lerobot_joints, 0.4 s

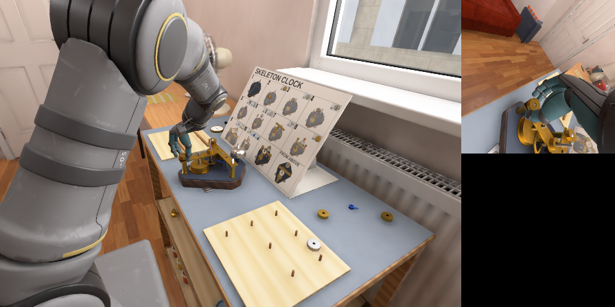R joints -13 26 35 101 26 44 -82, 316 373 92, 1 -1 -100, -33 95 -1, 30, tips 13 18 105, 20 60 105, 5 60 106. Torso joints 449. Base. Camera 158 -196 428, 41 76 -50, 88 -47 1
{"j1.pos": -13.5, "j2.pos": 25.8, "j3.pos": 35.2, "j4.pos": 100.7, "j5.pos": 26.5, "j6.pos": 44.2, "j7.pos": -82.3, "grip.pos": 37, "thumb_x.pos": 12.7, "thumb_y.pos": 17.7, "thumb_z.pos": 105.0, "index_x.pos": 20.3, "index_y.pos": 60.3, "index_z.pos": 105.4, "middle_x.pos": 5.1, "middle_y.pos": 60.1, "middle_z.pos": 105.6, "t1.pos": 449.1, "forward.pos": 0.0, "left.pos": 0.0, "turn_left.pos": 0.0}

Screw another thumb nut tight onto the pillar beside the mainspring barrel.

{"j1.pos": -22.4, "j2.pos": 49.4, "j3.pos": 38.8, "j4.pos": 66.5, "j5.pos": 5.6, "j6.pos": 86.0, "j7.pos": -112.9, "grip.pos": 37, "thumb_x.pos": 12.6, "thumb_y.pos": 17.8, "thumb_z.pos": 105.0, "index_x.pos": 20.3, "index_y.pos": 59.5, "index_z.pos": 105.3, "middle_x.pos": 5.1, "middle_y.pos": 59.6, "middle_z.pos": 105.5, "t1.pos": 449.1, "forward.pos": 0.0, "left.pos": 0.0, "turn_left.pos": 0.0}
